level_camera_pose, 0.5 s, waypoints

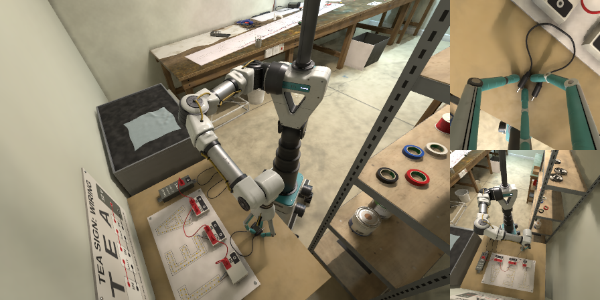R 46 822 331, -9 99 -7, -61 0 80, 25, tips 0 -19 199, 16 9 199, -17 9 199. Base. Camera 835, -8 72 69, 99 11 0
R512705333491599493439500580025t500500500i500500500m500500500 B500500500

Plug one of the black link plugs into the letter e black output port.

R512706333492599493440501580014t500505500i493496500m504498501
